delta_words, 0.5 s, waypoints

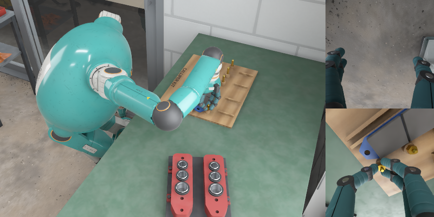R 174 921 1008, 1 100 0, 82 -1 57, 3, tips 0 -10 145, 12 10 147, -12 9 146. L -261 1595 1588, 0 100 0, 10 0 -100, 126, tips 0 75 145, 12 -74 147, -12 -74 147. Base. Camera 1812, 0 68 73, 100 0 0

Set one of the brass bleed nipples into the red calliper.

R up 9 cw 1 close 3t500509496i500490496m500494498 L right 0 tipaway 0 B501499500
